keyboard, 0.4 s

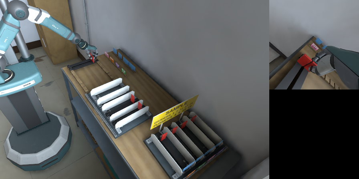R -272 879 1187, 1 100 -2, 80 0 59, 1, tips 15 39 124, 23 55 125, 6 55 126. Base. Camera 948, 5 72 70, 100 -7 0

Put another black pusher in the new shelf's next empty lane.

> d2 r76 w2 k1 j1 x1
